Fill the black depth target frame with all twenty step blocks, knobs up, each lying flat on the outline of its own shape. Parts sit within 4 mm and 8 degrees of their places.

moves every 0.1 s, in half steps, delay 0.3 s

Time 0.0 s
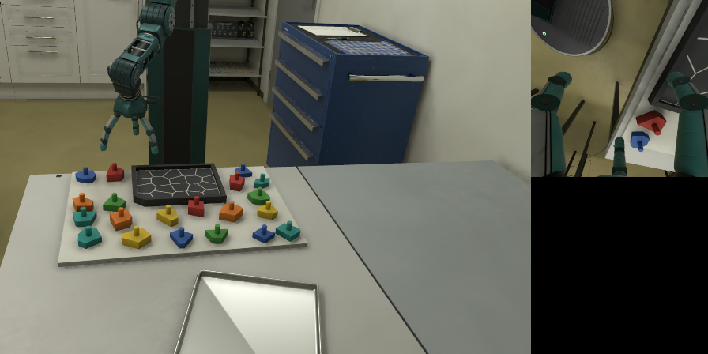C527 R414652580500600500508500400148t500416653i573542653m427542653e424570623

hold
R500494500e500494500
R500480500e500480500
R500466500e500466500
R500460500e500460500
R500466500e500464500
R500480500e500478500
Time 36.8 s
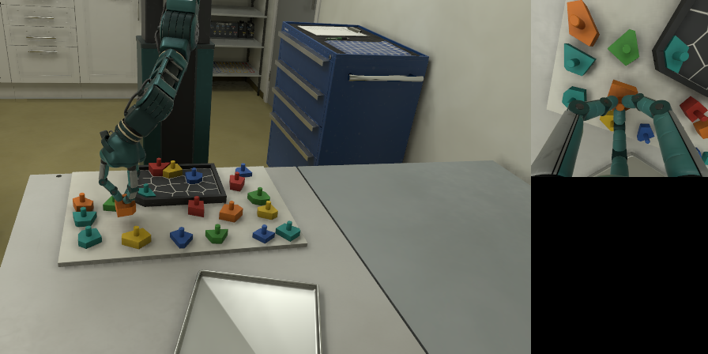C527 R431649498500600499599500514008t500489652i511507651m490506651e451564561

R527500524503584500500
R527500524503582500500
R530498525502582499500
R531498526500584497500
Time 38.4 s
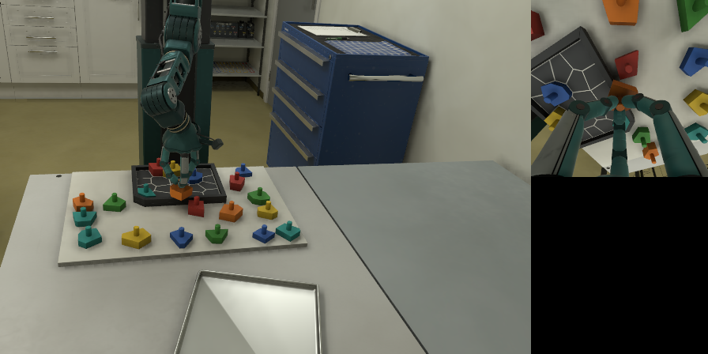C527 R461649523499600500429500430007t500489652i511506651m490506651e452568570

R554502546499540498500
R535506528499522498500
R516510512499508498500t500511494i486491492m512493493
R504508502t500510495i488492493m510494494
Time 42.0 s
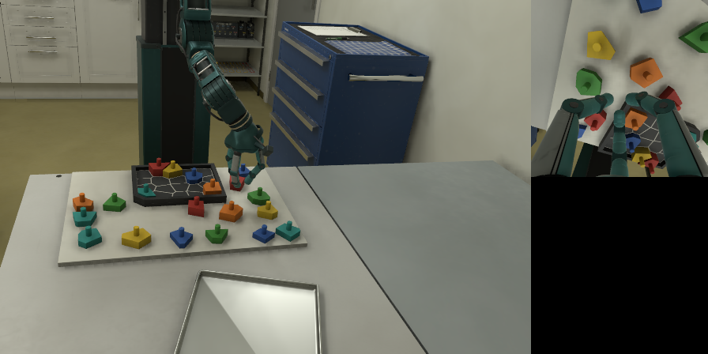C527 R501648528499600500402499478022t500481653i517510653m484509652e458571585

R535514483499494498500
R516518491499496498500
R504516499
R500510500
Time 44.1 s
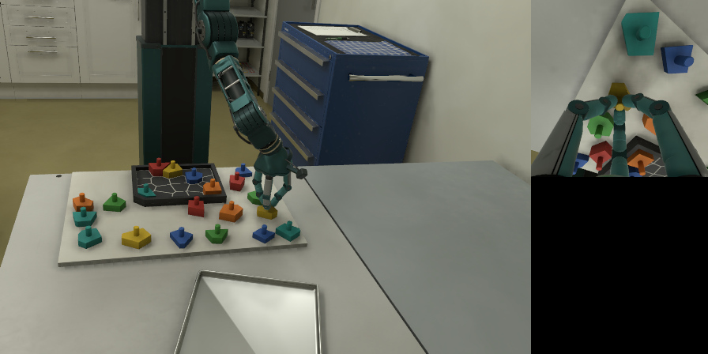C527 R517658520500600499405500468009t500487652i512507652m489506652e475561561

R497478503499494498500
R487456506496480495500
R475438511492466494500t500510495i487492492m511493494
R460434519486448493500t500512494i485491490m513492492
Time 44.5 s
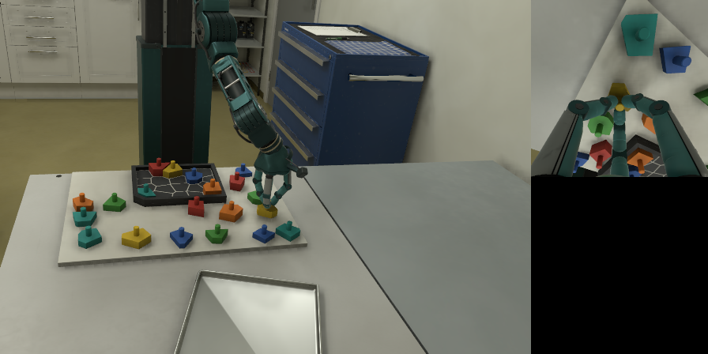C527 R518657520500600499405500467008t500488652i511506652m489506651e474561562

R447440525480430496500t500513493i483490489m515491491
R441462527477420498500i482490489
R441486527474416501500t500513493m516491490
R441498527471416507500
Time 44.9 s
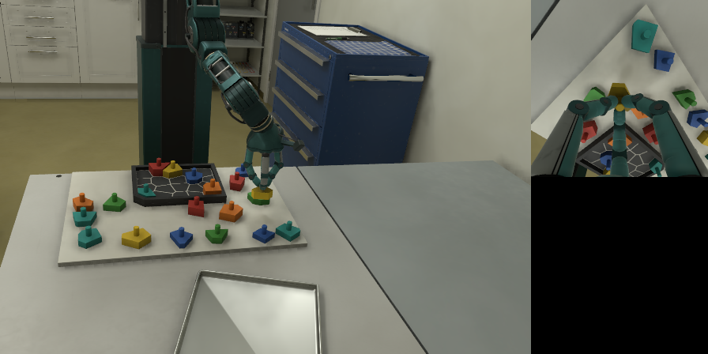C527 R511644523506599491420500439008t500488652i511506652m490506651e466568573

R440502529470416511500
R440502529472416517500
R440502529474418522500
R441500527478418527500
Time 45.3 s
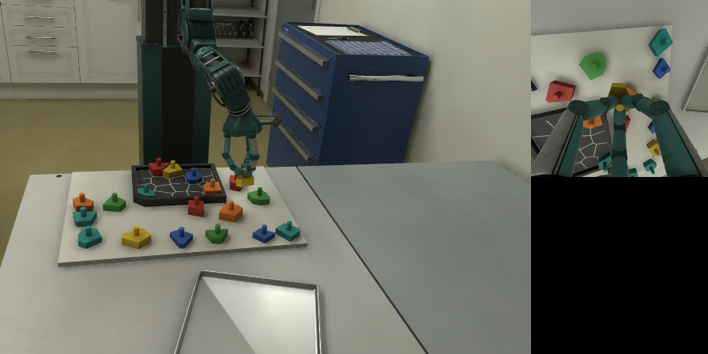C527 R498640529514596477471482406008t500488652i511506652m490506651e460571584

R440502529482416531500
R440502526486416536500
R440502526489418536500
R442500524499420535500
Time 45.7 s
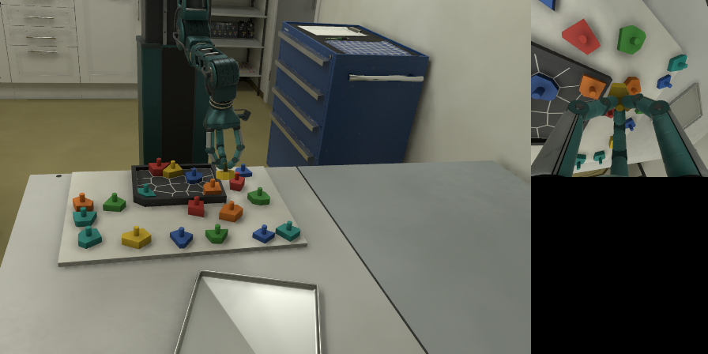C527 R485640534516594469534465413008t500488652i511506652m490506651e455572595

R446500523513422536500
R459508514528438529500
R474518507538460522500
R487530501532478515500
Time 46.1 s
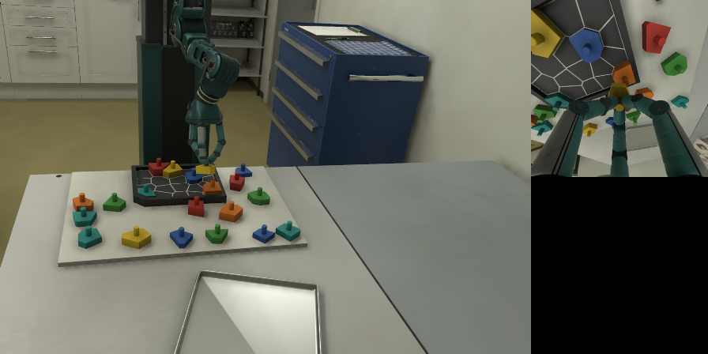C527 R472640540510596474585478452007t500488652i511506652m490506651e450572604

R496538501519490507500
R498530501t500512493i484490490m513492492
R498516501t500514493i482489489m515491491
R498508501t500512494i485491491m513493493
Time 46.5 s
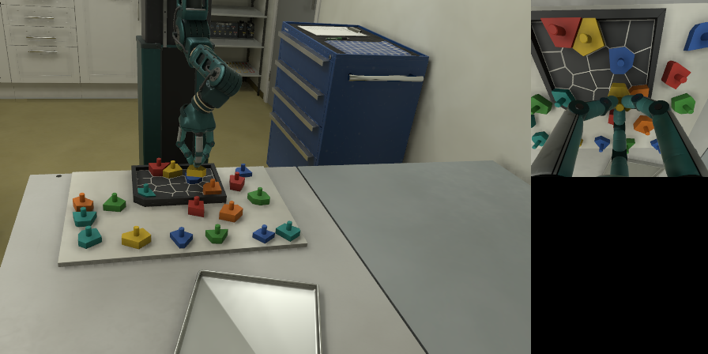C527 R467645542501600498597499475007t500488652i511506652m490506651e454573597

Rt500509496i488492493m510494495
R502500499
Rt500509495
hold
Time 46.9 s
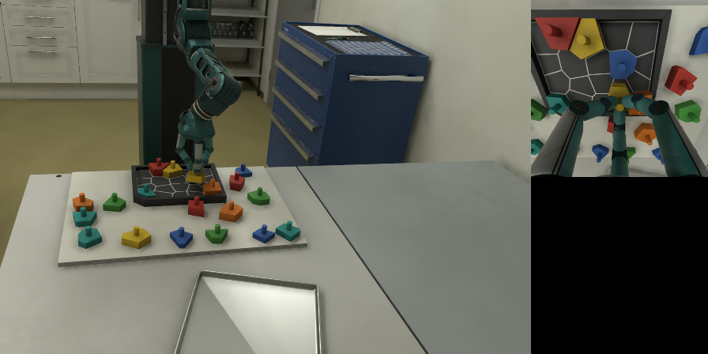C527 R466649543500600500597500475008t500488652i511506652m490506651e455572595

R500504500504496502500
R500510500507492502500
R502512499504494502500
R500512500501498502500
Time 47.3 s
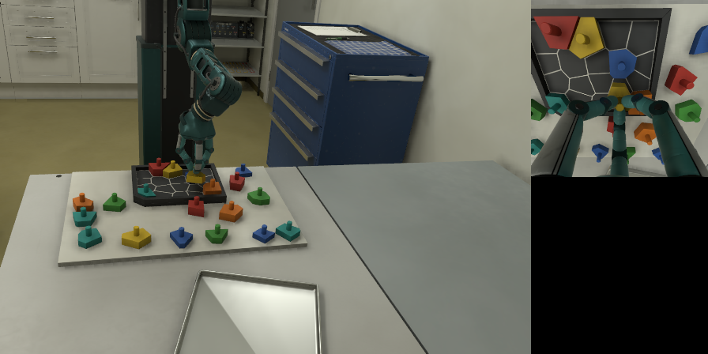C527 R467649543500600500597500475008t500488652i511506652m489506652e455572595

R500512500
R500512500
R500512500
R501514502
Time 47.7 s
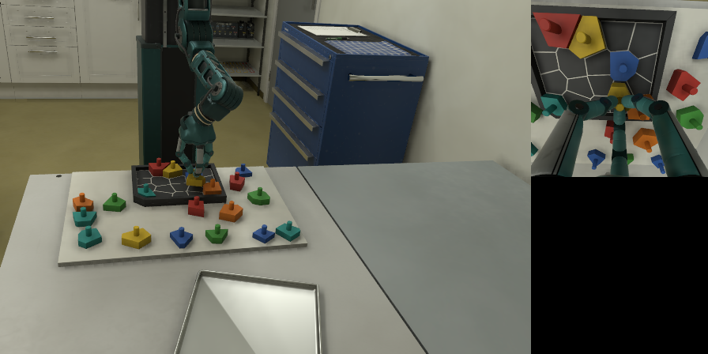C527 R467652543499600503598502479008t500488652i511506652m489506652e456572593

R503514500
R504512502t500508496i490494494m508495495
R501510502t500503499i496498498m503498499
R501506502t500499500i501500500m499500500
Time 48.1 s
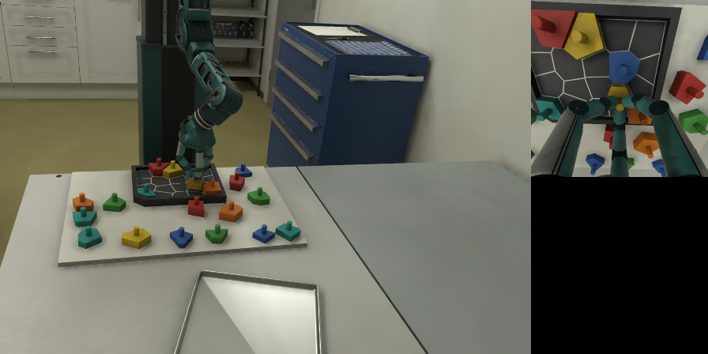C527 R467655543499600503598502479008t500488652i511506652m489506652e457572592

Rt500499500m499501500
Rt500498500i501501500m498501500
Rt500498500i502501500m498501500
Ri502501500m498501500
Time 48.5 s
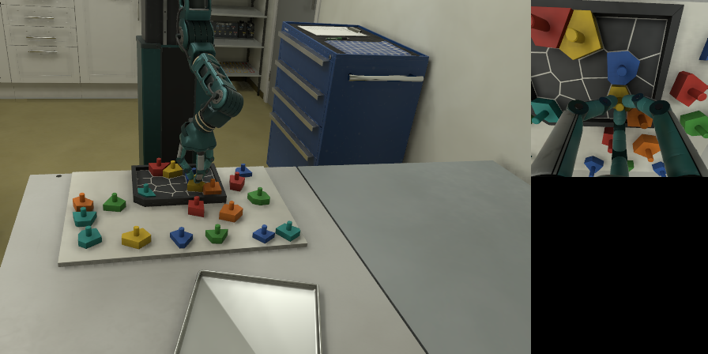C527 R467656543499600503598502479011t500487652i512507652m489507652e457572591

hold
R498494501497500500500t500499500
R498486501493500498500t500497500i502501500m498501500
R504474507495496497500t500497500i502501500m497501500
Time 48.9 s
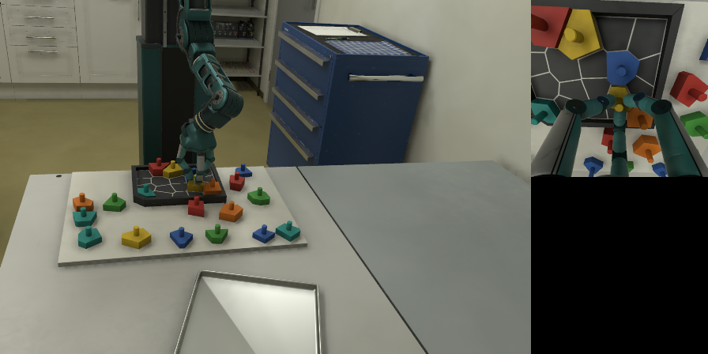C527 R467657543499600503598502479014t500485652i513508652m487508652e457572591

R513464515499490498500i502501500
R530474532500478500500t500499500
R549488547500464500500t500499500m499500501
R565496565500454500500
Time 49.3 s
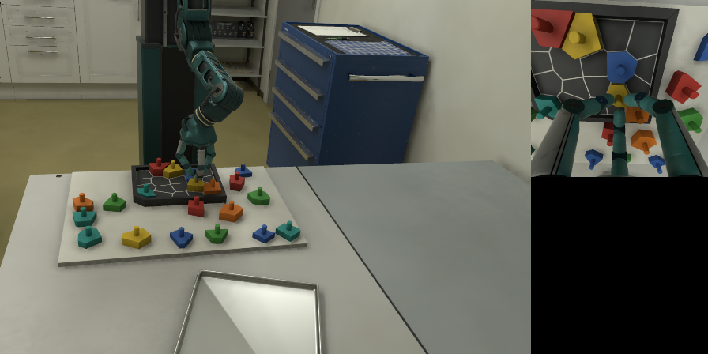C527 R468652544500600500598500481020t500482652i515509652m484509652e455572594

R576500577500446500500
R580502582502442499500
R578502580503442497500
R565504568503450497500
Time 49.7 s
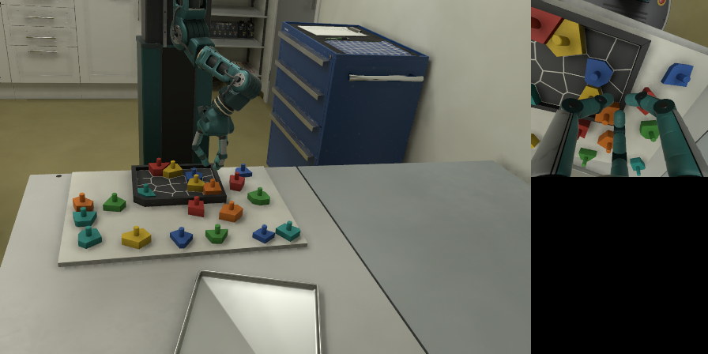C527 R480649556499600499600501510022t500481652i516509652m483510653e452573600

R552508553502462499500
R535514534502476499500
R517520517502488499500
R508518506
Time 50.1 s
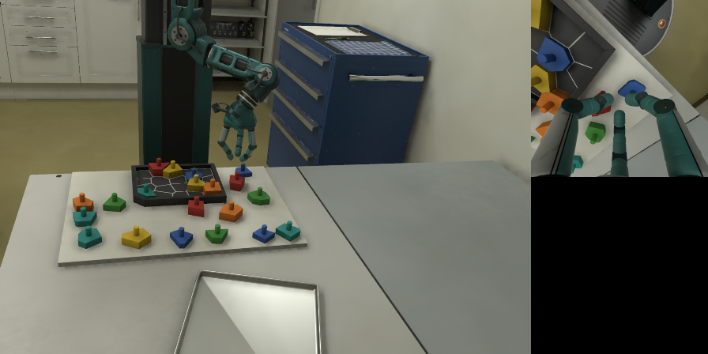C527 R495650572499600499588501548022t500481652i516509652m483510653e450573600

R504512502
R500506500
hold
hold
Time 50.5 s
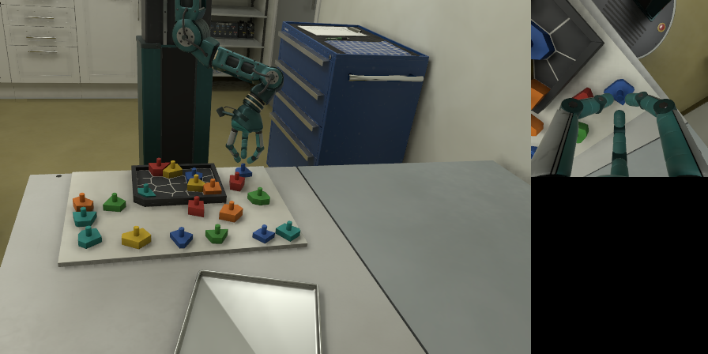C527 R499654576500600500583500555022t500481652i516509652m483510653e453573599

hold
R500508500
R500518497500498500500
R500520497
R500520500t500502500i498499500m503498500
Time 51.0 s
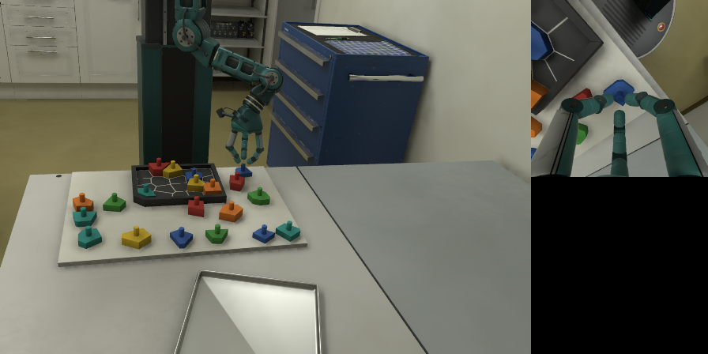C527 R499654576500600500584500555022t500481652i516509652m483510653e453573599

R500516500t500504500i496498500m505497500
R500510500t500504500
Rt500504500i496498500m505497499
Rt500504500i496498500m504498500
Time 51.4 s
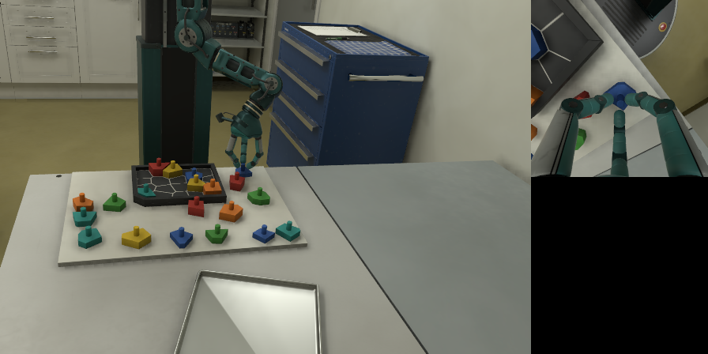C527 R498658575500600500583500556021t500481652i516509652m484509653e455573598

Rt500501500i499500500m501499500
R500500500t500503498i494497496m506496496
Rt500508495i487493492m513492491
Rt500513492i482489488m519489487
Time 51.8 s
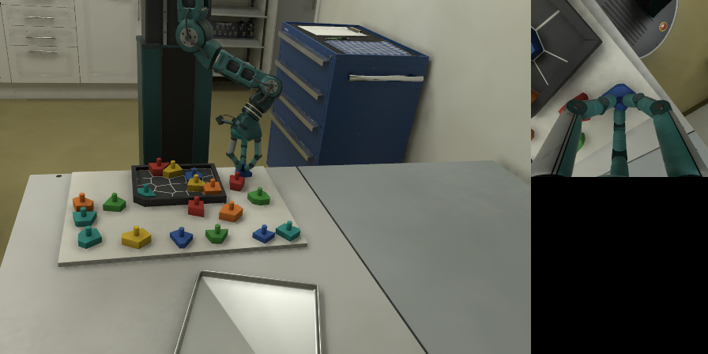C527 R498660575500600500583500556011t500486652i512507653m489507653e456573598

R500492500m517490489
R497480497t500512494
R487460485500502500500
R475444471502504499500t500511494
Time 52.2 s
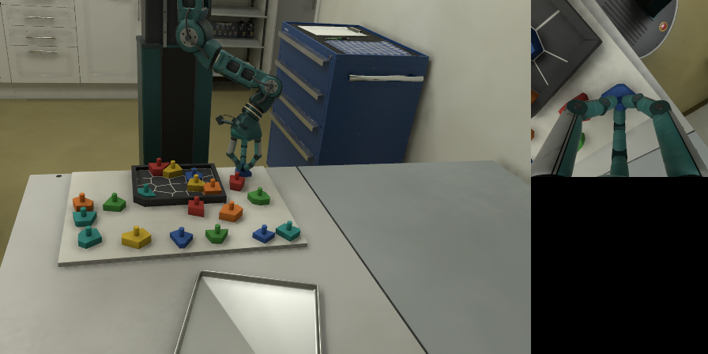C527 R498660575500600500583500556008t500488651i511506651m490506651e456573598

R458442455500506500500
R440448438500506500500
R429468424500508500500
R426486418498510501500
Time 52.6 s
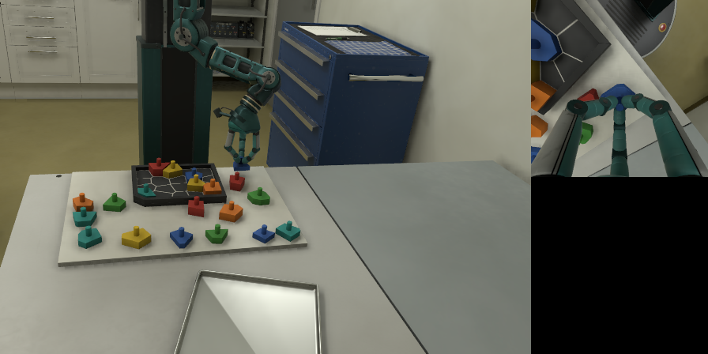C527 R496652572500600500584499554007t500488651i511506651m490506651e451573600

R425496414498510501500
R425500414498508501500
R425502417497508503500
R429502422497508503500
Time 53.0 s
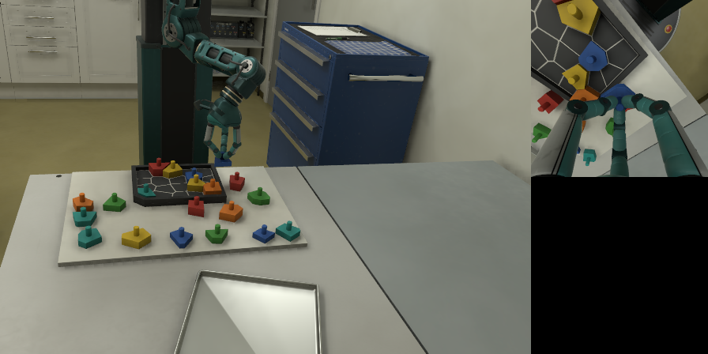C527 R481644557501600501587499549007t500488651i511506651m490506651e446572605

R439508434497506503500
R455516449497506503500
R474524470498504501500
R488528486
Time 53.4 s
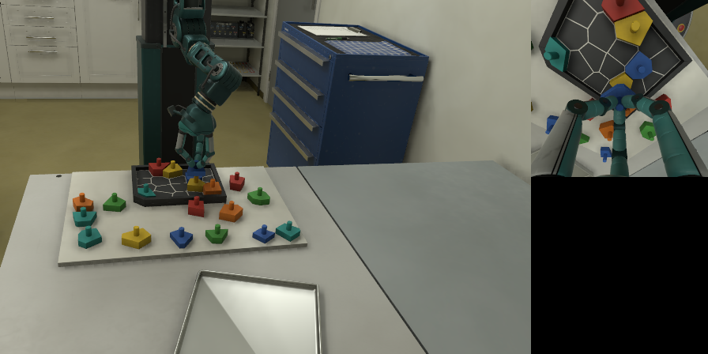C527 R465644539501600501590499543007t500488651i511506651m490506651e451572603

R496524495
R499514498
hold
hold
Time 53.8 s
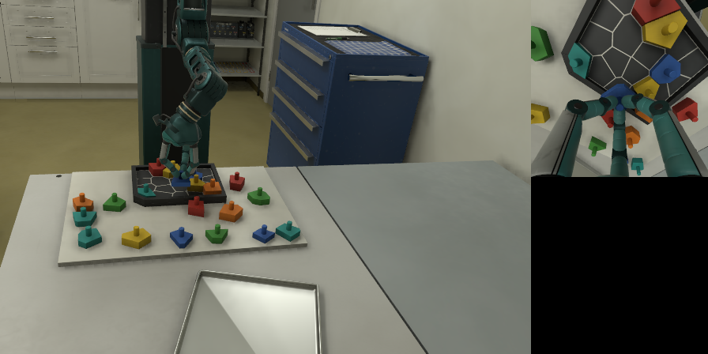C527 R459649531500600501591499541007t500488651i511506651m490506651e453573598

hold
R500504500502492496500
R500510500503486495500
R498512501502490496500
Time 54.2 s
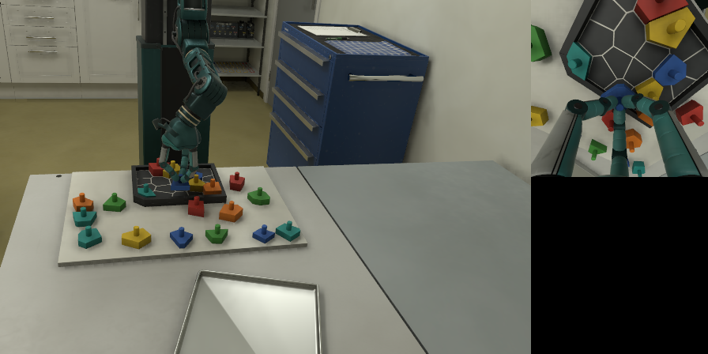C527 R458651531500600500591500541007t500488651i511506651m490506651e454573597

R500512500
R500514500
R500516500500500500500
R500518500
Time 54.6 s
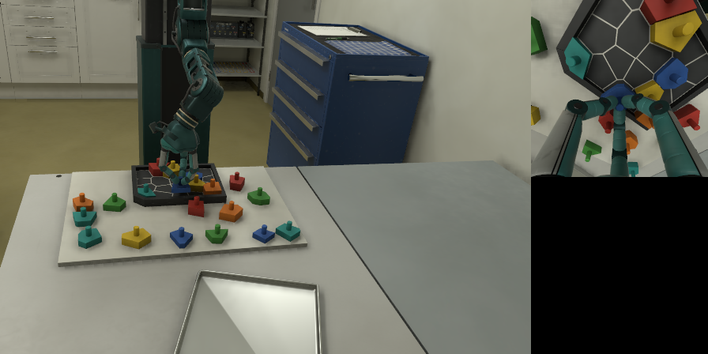C527 R458653531503600502588497547007t500488651i511506651m490506651e453573598

R500516497t500508496i487492493m512493493
R500512497t500503499i495497498m504497498
R500506500t500499500i501500500m499500500
R500502500t500499500
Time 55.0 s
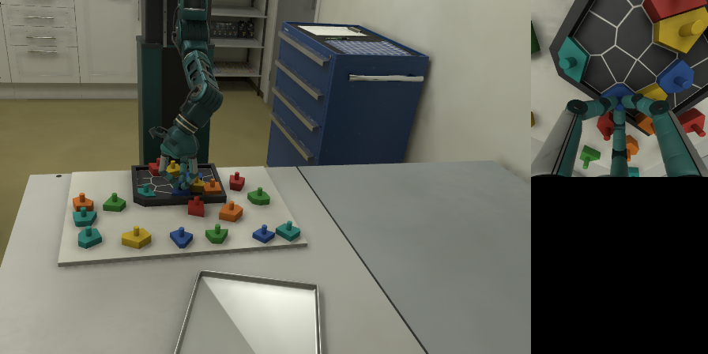C527 R458657531503600502588496547007t500488651i511506651m490506651e454573597

Rt500498500i501501500m499501500
hold
hold
R500492500498500504500i501500499
R497480500495502507500i501501499m499501499
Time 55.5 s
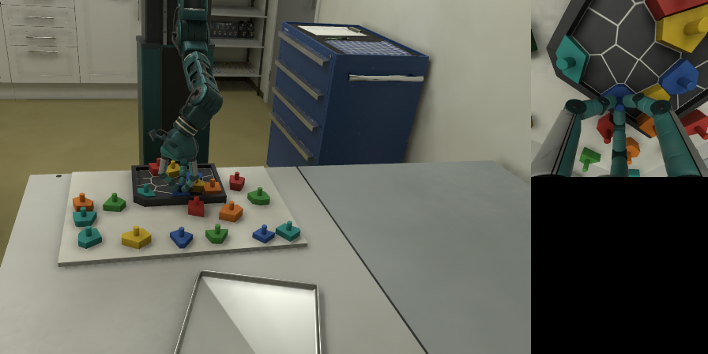C527 R458658531503600502588496547012t500486651i513507652m489507652e454573596

R485468495495504504500t500499500
R468460488498508501500i502501500m498501500
R441470478500514500500t500497501i502501501m496502501
R419486468502518499500t500497501i502501501
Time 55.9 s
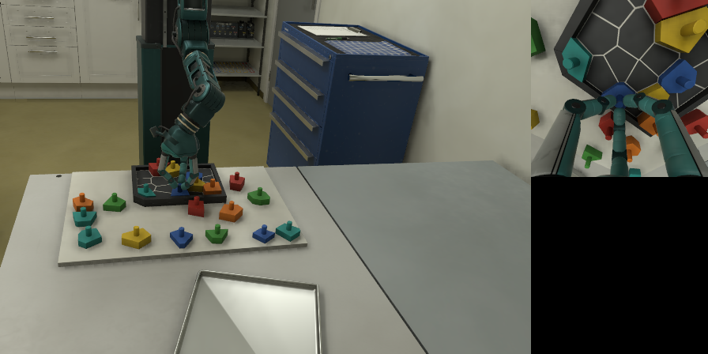C527 R458655531500600500589500546013t500485651i514508651m488507651e454573597

R404496459501522502500t500497501m497502501
R394500457500526503500i501501501
R391500457498526501500
R389500459500526500500
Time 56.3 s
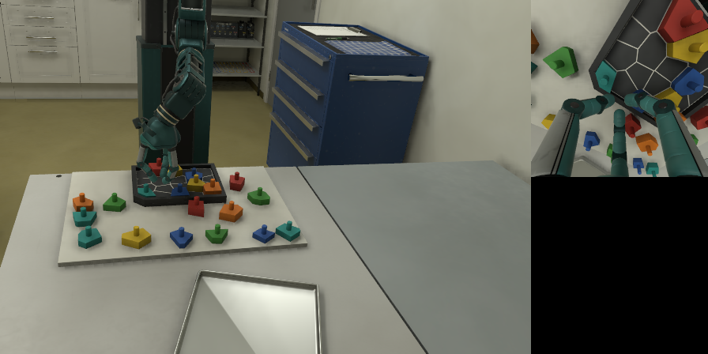C527 R443650525501600500593499536019t500482652i515509652m485509652e454573595

R392500459501526502500
R397500458500524503500
R412500463500520503500
R432502474500516503500
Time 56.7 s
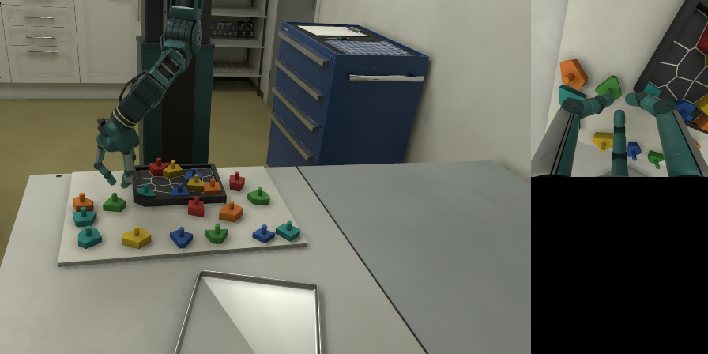C527 R420650516501600500599499517021t500481652i516510653m484509652e450571582

R458506486498512501500
R481510493
R495510497
R499506498
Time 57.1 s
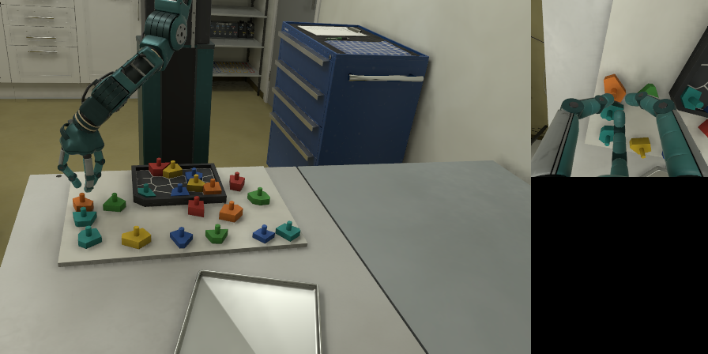C527 R402650509501600500600499503021t500481652i516510653m484509652e442566567

R500504500
hold
hold
hold
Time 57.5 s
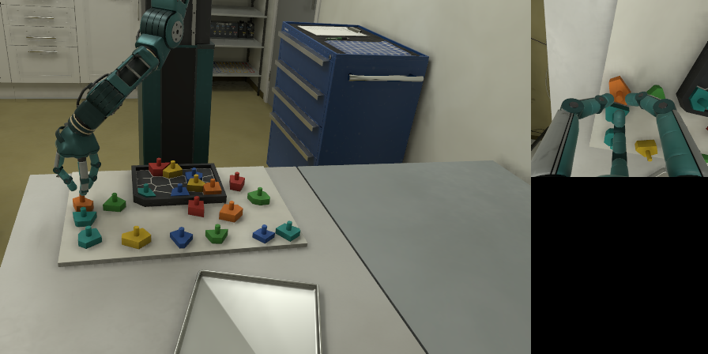C527 R401652508500600499600500501021t500481652i516510653m484509652e439564563

R500508500
R500516500
R500520497
R500520500501500502500t500502500i497498500m502499500
R500516500t500505500i495497500m504498500
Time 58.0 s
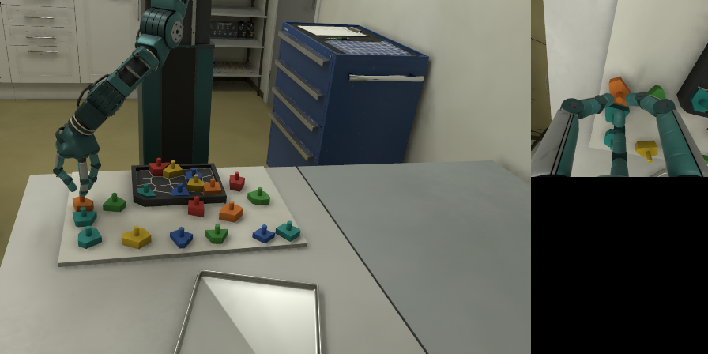C527 R401653509500600499600500501021t500481652i517510653m484509652e439563563

R500510500
Rt500505500i495497500m504497500
Rt500501500i498499499m501499500
Rt500504498i493496496m505497497
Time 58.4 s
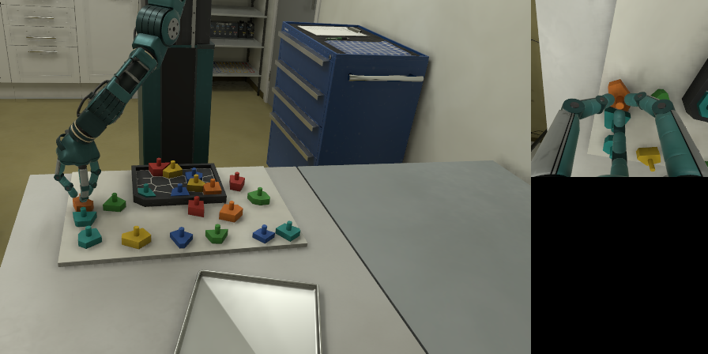C527 R401657508500600500600500501017t500483652i514508653m485509652e438561559

Rt500508496i489493493m510494494
Rt500510495i487492492m513493492
R500498500
R501490502i488493493
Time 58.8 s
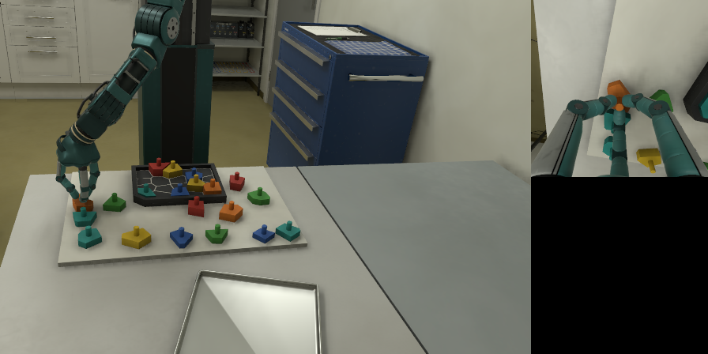C527 R401658508500600500600500501011t500487652i511507653m488507652e438561558

R505478503
R519460510
R534444518500498500500
R557444532500496500500t500509495m512493493
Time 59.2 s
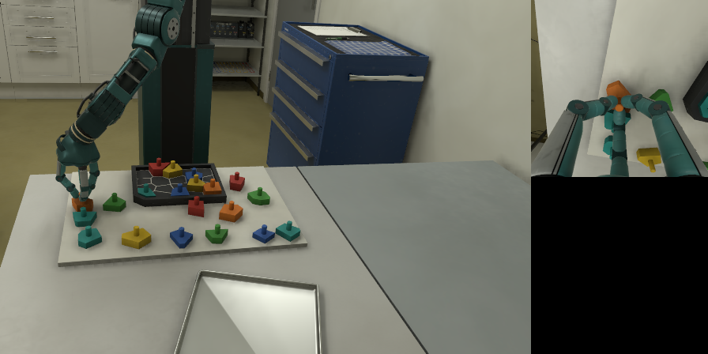C527 R401657508500600500600500501008t500488652i510506652m489506651e438561559

R582452545500494500500t500511494i486492491m514492492
R600468556502492499500t500512493i484491489m516491490
R608486560502492499500t500512493i483490489m516490490
R609498558502492499500
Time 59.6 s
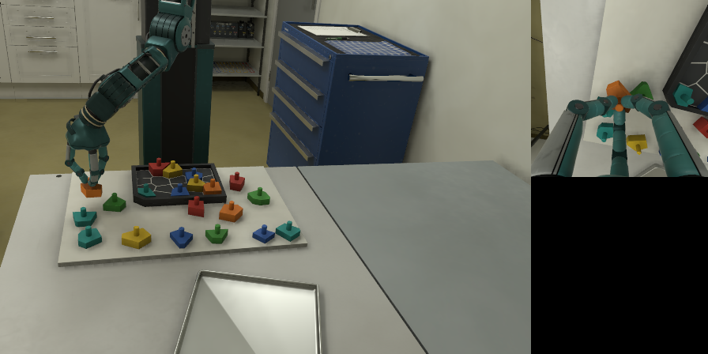C527 R408646512499600499600501503008t500488652i510506652m489506651e445568573

R609502558502492499500
R611502560500492497500
R611502560500492497500
R609502561502492499500
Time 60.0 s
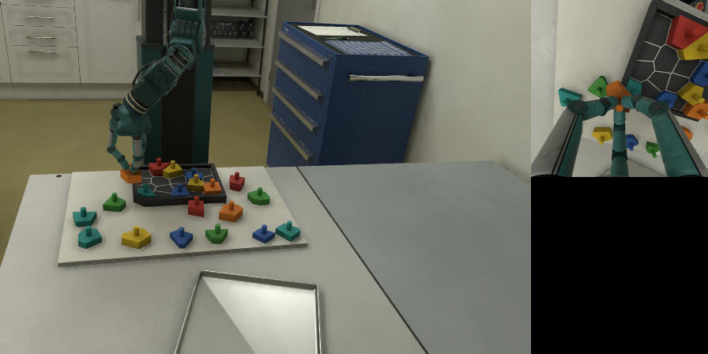C527 R431642525499600500600501509007t500488651i510506651m489506651e453572591

R608502560502492499500
R600504553500494497500
R585508545502494496500
R560518532503496497500
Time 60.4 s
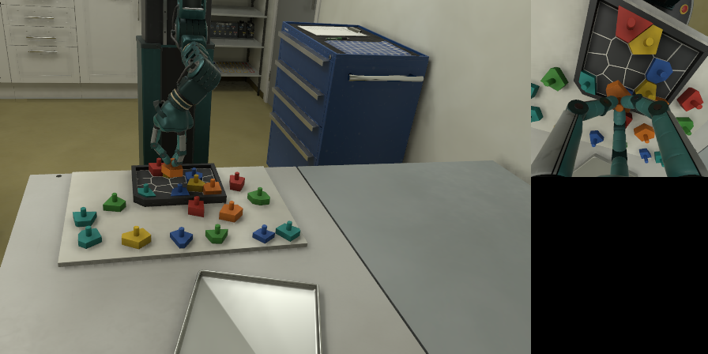C527 R455642538499600499599501515007t500488651i510506651m489506651e452573602

R534528518502498499500
R515528508
R505520503
R503510500t500508496i489494494m511493494
